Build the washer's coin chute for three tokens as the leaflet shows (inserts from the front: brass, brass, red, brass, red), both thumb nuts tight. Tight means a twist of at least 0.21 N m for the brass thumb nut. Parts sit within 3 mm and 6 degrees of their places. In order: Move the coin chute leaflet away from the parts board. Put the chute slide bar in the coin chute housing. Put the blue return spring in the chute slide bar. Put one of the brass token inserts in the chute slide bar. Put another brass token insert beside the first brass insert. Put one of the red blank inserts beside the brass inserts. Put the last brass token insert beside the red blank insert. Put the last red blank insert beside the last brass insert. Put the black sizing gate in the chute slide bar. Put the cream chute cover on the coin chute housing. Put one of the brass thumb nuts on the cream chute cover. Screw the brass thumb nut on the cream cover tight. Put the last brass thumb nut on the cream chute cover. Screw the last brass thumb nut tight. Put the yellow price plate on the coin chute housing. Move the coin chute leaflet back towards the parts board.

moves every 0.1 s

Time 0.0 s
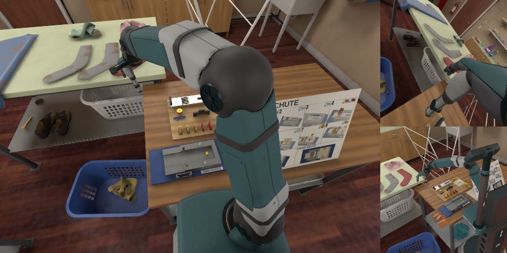C555 R438610387500600500439500579096t515488623i521606624m504606625e512538299 E496555

hold
R500498500
R500493500e500493500
R500487500e500486500
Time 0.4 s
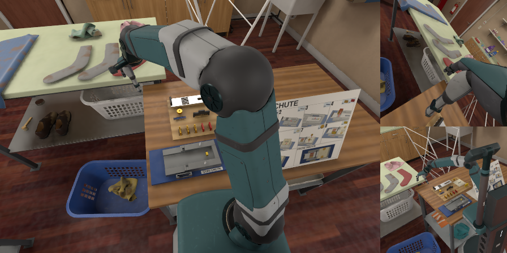C555 R438610387500600500438500579096t515488623i521606624m504606625e512538298 E496555

R501481500e500480500
R501476500e500479500
R500473500e501478499
R500476500e500479500
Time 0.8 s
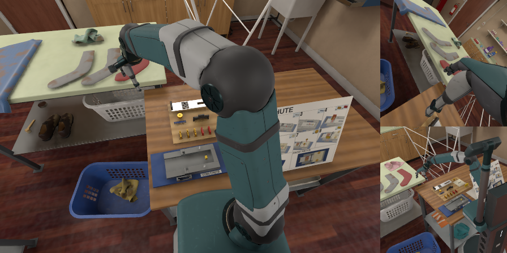C555 R438609387500600500438500579096t515488623i521606624m504606625e512539298 E496555

R500478500e500479500
R500479500e500479500
R500478500e500479500
R500478500e500479500
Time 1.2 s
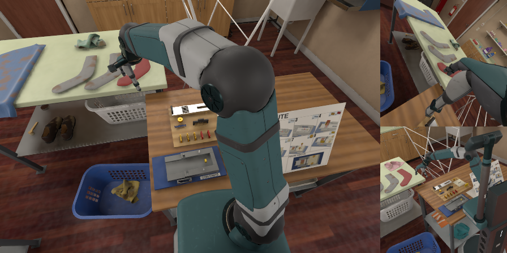C555 R438608387500600500438500579096t515488623i521606624m504606625e512539298 E496555

R500480500e500479500
R500480500e500479500
R500480500e500479500
R500479500e500479500
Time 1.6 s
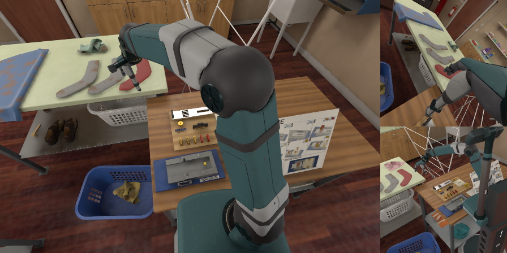C555 R438609387500600500438500579096t515488623i521606624m504606625e512539298 E496555

R501479500e500479500
R501480500e500479500
R500482500e500479500
R500486500e499481501
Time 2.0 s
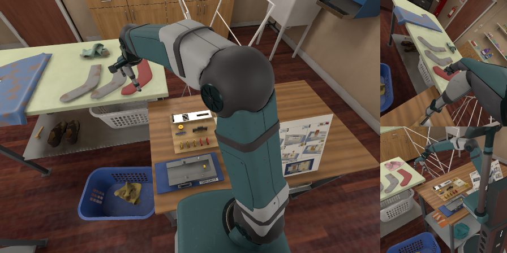C555 R438609387500600500438500579096t515488623i521606624m504606625e512538298 E496555

Re499488501
hold
R500500500
hold
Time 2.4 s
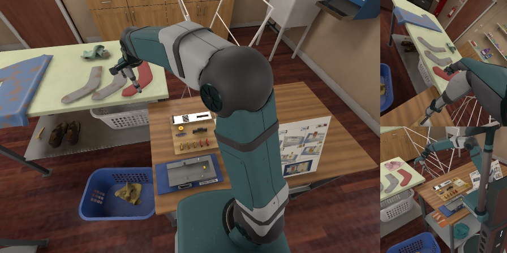C555 R438611387500600500438500579096t515488623i521606624m504606625e512538299 E496555

hold
hold
B500500498
B499500492
B497500484
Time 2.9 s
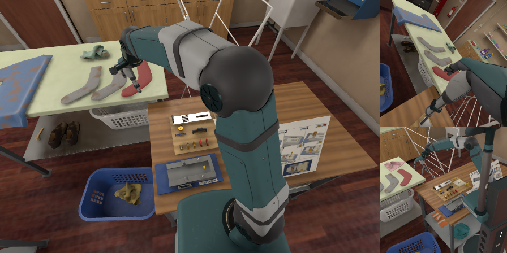C555 R438611387500600500438500579096t515488623i521606624m504606625e512538299 E496555

B496500476
R501499500 B495500469
B494500462
R501500501 B492500455
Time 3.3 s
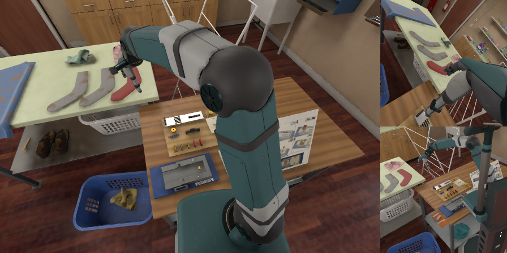C555 R438611387500600500439500579096t515488623i521606624m504606625e512538299 E496555

B491500448
B490500443
B489501437
R501500500 B488501432
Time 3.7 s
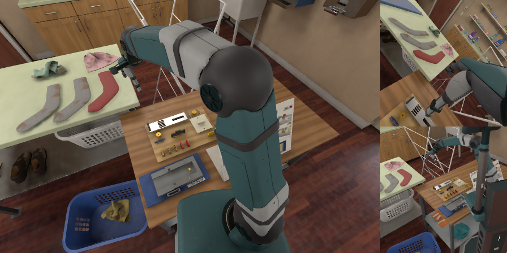C555 R439611387500600500439500579096t515488623i521606624m504606625e512538299 E496555

B488501427
R501499500 B487501424
B487501420
B486501417
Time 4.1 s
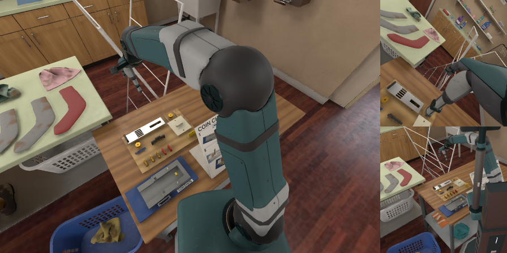C555 R439611387500600500439500579096t515488623i521606624m504606625e512538299 E496555

B485501414
R501500501 B485501413
B485501412
B485501412
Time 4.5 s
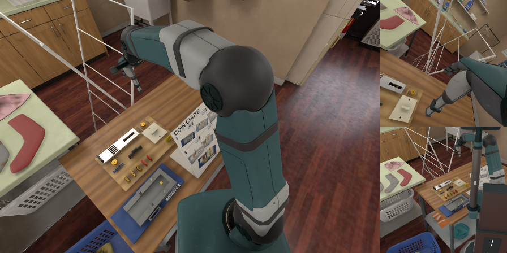C555 R439610387500600500439500579096t515488623i521606624m504606625e512538299 E496555

B485501412
B486501414
B486501416
B486501418
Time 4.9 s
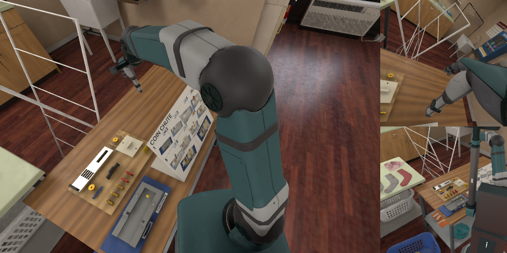C555 R439611387500600500439500579096t515488623i521606624m504606625e512538299 E496555

B486501421
B487501425
R500500500 B488501429
B489501435
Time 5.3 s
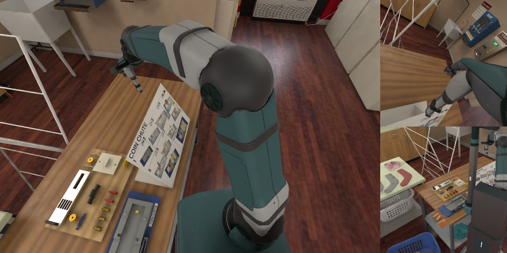C555 R439610387500600500439500579096t515488623i521606624m504606625e512538299 E496555

R500500500 B490501440
B491501446
B492501452
R500500500 B493501459
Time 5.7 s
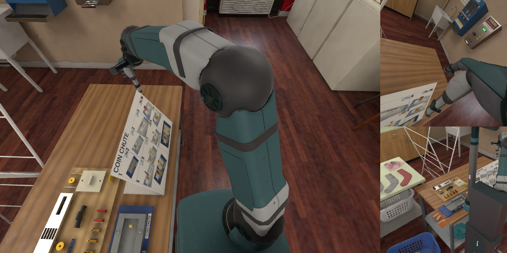C555 R439611387500600500439500579096t515488623i521606624m504606625e512538299 E496555

B494501466
B495501473
R500500500 B497501481
B498501489
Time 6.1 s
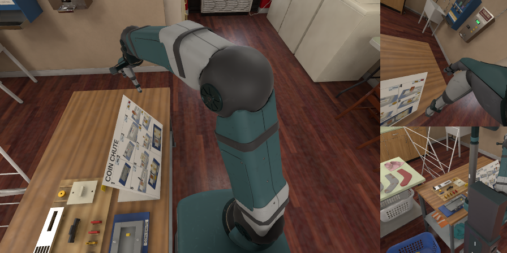C555 R438611387500600500439500579096t515488623i521606624m504606625e512538299 E496555

R499500499 B500501495
B506501496
B517501494
B528500488
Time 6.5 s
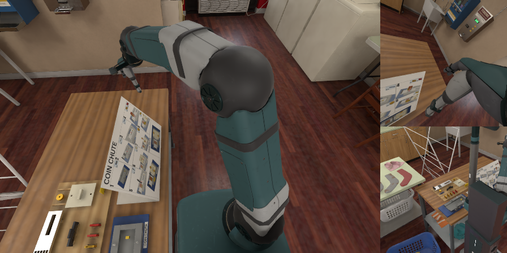C555 R438610387500600500438500579096t515488623i521606624m504606625e512538300 E496555

B539500481
B548499477
R500500501 B556499475
B562499473
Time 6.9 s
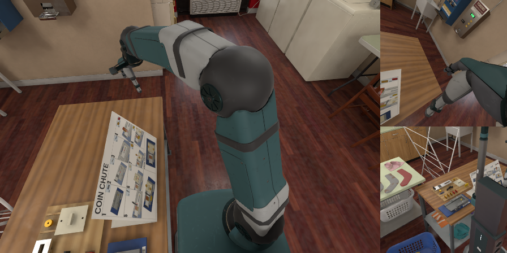C555 R438610387500600500438500579096t515488623i521606624m504606625e512538299 E496555

B567498472
R501500501 B570498470
B570498471
B569498472
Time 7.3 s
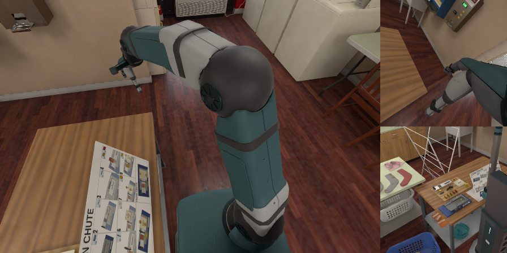C555 R438611387500600500439500579096t515488623i521606624m504606625e512538298 E496555

B565498473
B561498475
B554498479
B546498482
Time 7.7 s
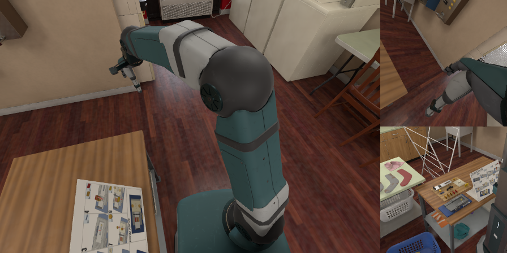C555 R438611387500600500439500579096t515488623i521606624m504606625e513538301 E496555

R500499498 B536499487
B525499492
B514499497
hold
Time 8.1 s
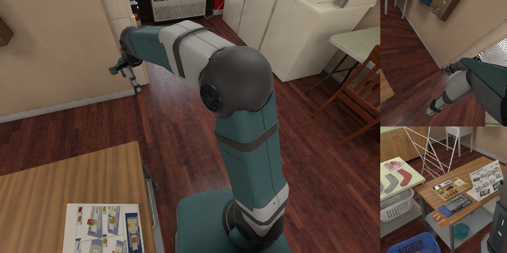C555 R438611387500600500439500579096t515488623i521606624m504606625e512538298 E496555

hold
R500499499
hold
hold
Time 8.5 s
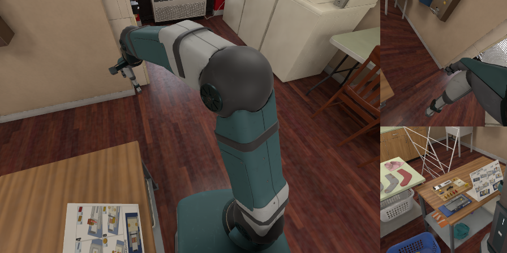C555 R438610387500600500438500579096t515488623i521606624m504606625e512538299 E496555

hold
hold
R493501487500497500500 B500500500
R486502474500495500500
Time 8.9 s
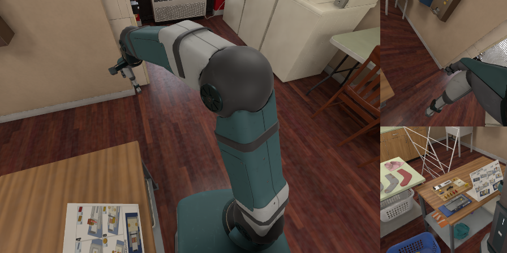C555 R437611385500600500437500578096t515488623i521606624m504606625e512538298 E496555

R478501461500492500500
R474502453500491500500
R472503449500489500500
R471503448500489500500
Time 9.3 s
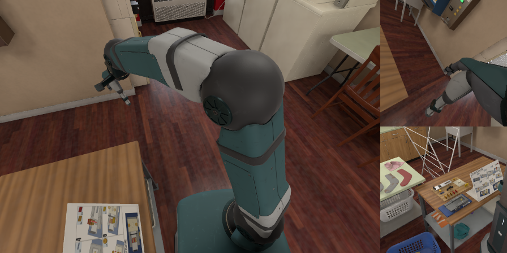C555 R429612370500600500429500571096t515488623i521606624m504606625e512535291 E496555

R472502448500489500500
R473503447499489500500
R474503446499489500500
R476503445499489500500
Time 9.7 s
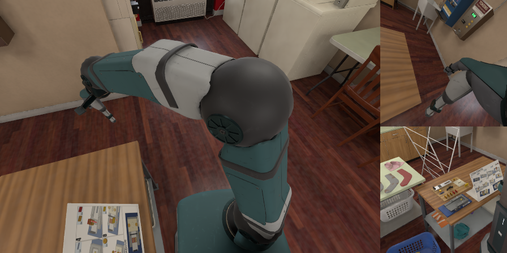C555 R417613346500600500418500557096t515488623i521606624m504606625e512534285 E496555

R478502444500489500500
R481503443500489500500
R484503442500489500500
R486503441499489500500
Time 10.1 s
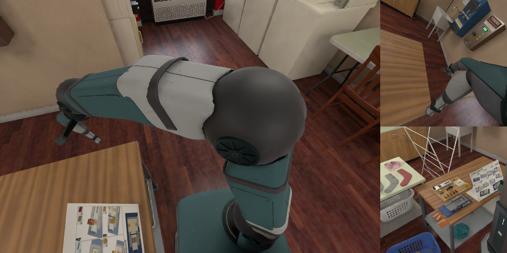C555 R409614324500600501409500542096t515488623i521606624m504606625e512532279 E496555

R488502441500489500500
R491503440500488500500t500501500i500499500
R494503440500488500500m500499500
R496503440499488500500i500498501
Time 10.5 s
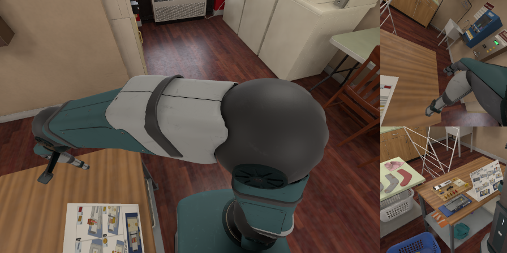C555 R405615301500600501404500526096t515489623i521604624m504606625e514531273 E496555

R499503440499488500500t500501500m500498500
R502503439499488500500t500504501i500496501m500495500
R505503440499488500500
R507503440499488500500t500506501i500494500m500495500
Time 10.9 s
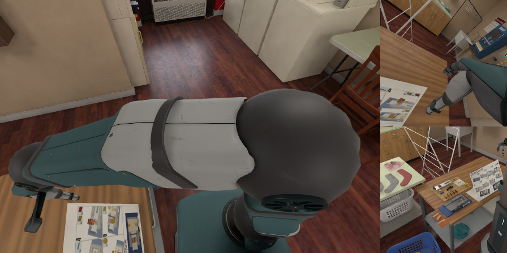C555 R406617277500600501400500510095t515492624i521601626m504602625e516530269 E496555

R510503440500488500500t500504501i500497500m500499500
R513503441500487500500t500508501i500497500m500498500
R516503441500487500500t500504500i500496500m500495500
R517503442499488500500t500509500i500490500m500489500
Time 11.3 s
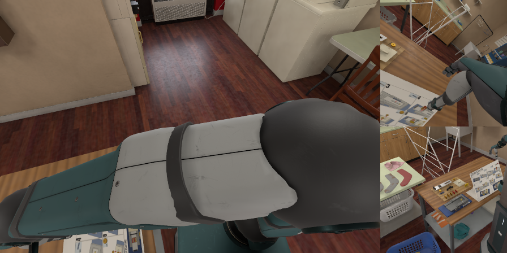C555 R411618254500600501400500491083t515499625i521596626m504598625e520529265 E496555

R517503442499488500500t500502500i500499500m500499500
R518503443499487500500t500509500i500495500m500497500
R516502452500489500500t500502500i500496500m500495500
R512502464500492500500t500502500i500496500m500490500
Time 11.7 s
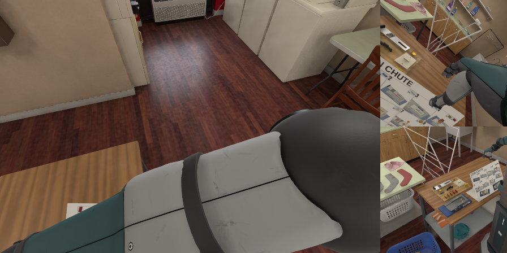C555 R417619233499600501403500474069t515506625i521589626m504592625e522529263 E496555

R507502478t500502500i500496500m500495500
R503501490i500497500m500496500
R501500496500500500500
R501499498500500500500t500499500i500499500m500499500
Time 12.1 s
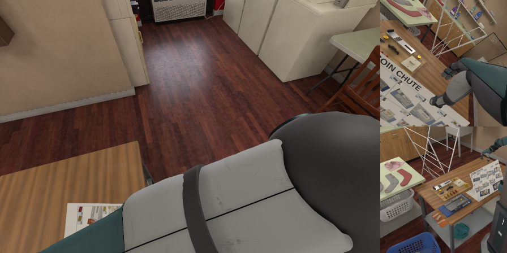C555 R419620227500600501405500470063t515508625i521585626m504585625e522529262 E496555

R501500499t500510499i500493499m500496499 E502500
Rt501519498i500487499m500493499 E514500
Rt501525496i500484498m500491498 E537500
Rt501520496m500494499 E568500
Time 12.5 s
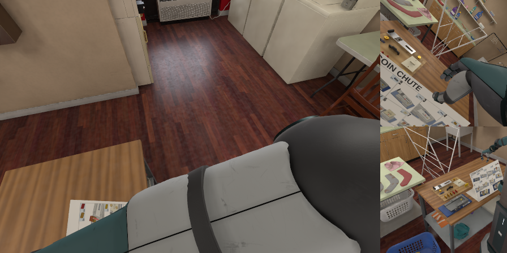C555 R419620231500600500403500475037t516524623i521573625m504578624e524529261 E499555

Rt501511498 E600500
Rt500504499i500499500 E628500
E649501
E662501
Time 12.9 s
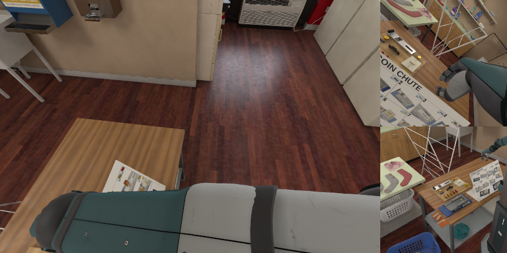C555 R426620266500600501402500522022t517535621i521568624m504576624e533529245 E526555

Rt500499500 E666501
E661500
E646500
E624500
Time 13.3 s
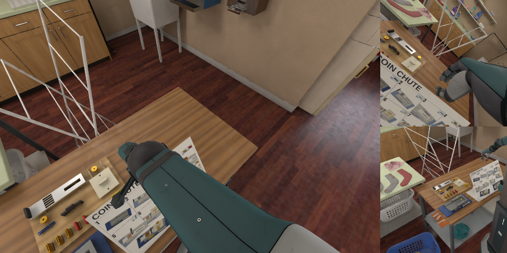C555 R462620303500600500438500579023t516534621i521568624m504576624e532529220 E565555

E595501
E560500
hold
hold
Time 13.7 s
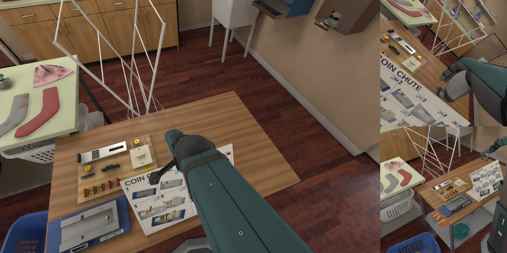C555 R486620310500600500467500594023t516534621i521568624m504576624e525529209 E584555

hold
hold
hold
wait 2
Rt499478504i500513502m500506502
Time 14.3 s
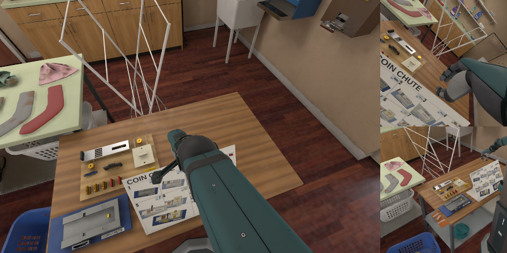C555 R487620311500600500468500595024t516534621i521568624m504576624e525529208 E585555

Rt499475504i500516502m500509502
R501502500t499483502i500509501m500503501
R502512499t499493500i500504500m500501500
R504523498t500501500i500498500m500497500
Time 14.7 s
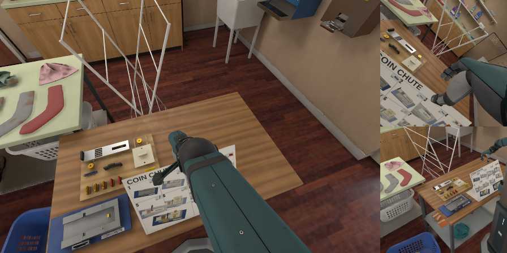C555 R488623310501600500468500595054t515512624i521581626m504581625e525529209 E585555

R504533497500499499500
R504536497
R503534498
R502528499
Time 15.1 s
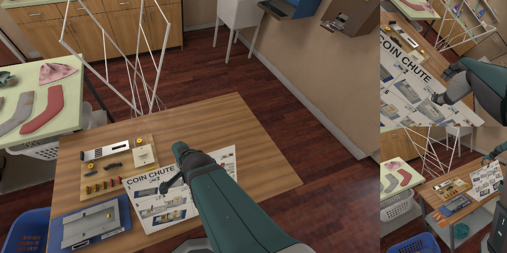C555 R489637309502600500468500595051t515514625i521580626m504579625e523531215 E585555

R501523499
R500518500
R500511500
hold
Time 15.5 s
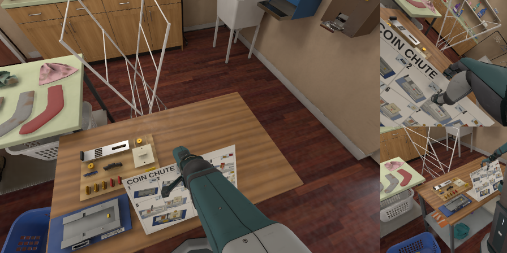C555 R489643309502600500468500595051t515514625i521580626m504579625e521532220 E585555

hold
hold
R500500500500500500500
Rt500505500i500495500m500495500
hold
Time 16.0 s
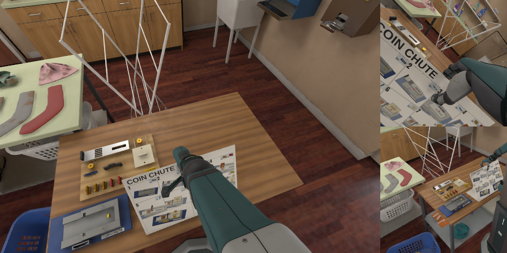C555 R489643309502600500468500595046t515516625i521577626m504577625e521532220 E585555

Ri500494500m500495500
Rt500504500i500494500m500495500
Rt500504500i500494500m500495500
Rt500504500i500494500m500495500
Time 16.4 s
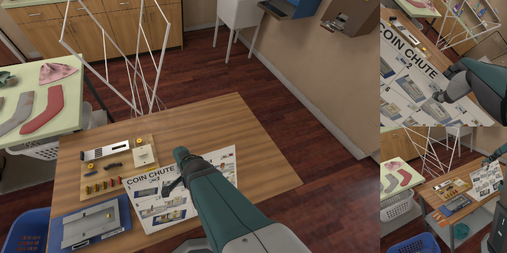C555 R489643309502600500468500595034t516521625i521570626m504571625e521532220 E585555

Rt500505500i500493500m500495500
Rt500505500i500493500m500495500
Rt500505500i500493500m500495500
Rt500505500i500493500m500495500
